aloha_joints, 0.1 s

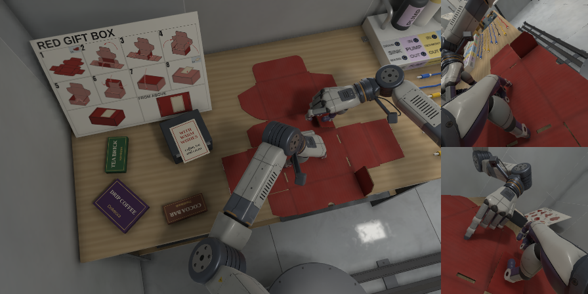R joints 49 17 -45 48 110 -71 -90, 610 -35 41, -1 50 -87, -2 87 50, 30, tips 16 16 107, 16 77 107, 7 44 74, -10 40 66, -21 39 60. L joints 38 22 -49 87 68 -73 -47, 506 22 12, 1 1 -100, -2 100 1, 73, tips 15 13 122, 15 -107 123, 6 -43 74, -10 -40 66, -21 -39 60. Torso joints 677. Base. Camera 251 338 921, 36 -9 -93, -23 -97 0
[0.670, 0.377, -0.859, 1.519, 1.182, -1.266, -0.824, 0.76, 0.015, 0.013, 0.122, 0.015, -0.107, 0.123, 0.006, -0.043, 0.074, -0.010, -0.040, 0.066, -0.021, -0.039, 0.060, 0.854, 0.292, -0.788, 0.840, 1.923, -1.247, -1.566, 0.31, 0.016, 0.016, 0.107, 0.016, 0.077, 0.107, 0.007, 0.044, 0.074, -0.010, 0.040, 0.066, -0.021, 0.039, 0.060, 0.677, 0.000, 0.000, 0.000]

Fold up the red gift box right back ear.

[0.656, 0.368, -0.863, 1.480, 1.192, -1.245, -0.865, 0.73, 0.012, 0.008, 0.123, 0.017, -0.113, 0.120, 0.007, -0.043, 0.074, -0.010, -0.040, 0.066, -0.021, -0.039, 0.060, 0.865, 0.247, -0.812, 0.738, 1.950, -1.241, -1.636, 0.31, 0.016, 0.015, 0.106, 0.016, 0.078, 0.108, 0.007, 0.044, 0.074, -0.010, 0.040, 0.066, -0.021, 0.039, 0.060, 0.676, 0.000, 0.000, 0.000]
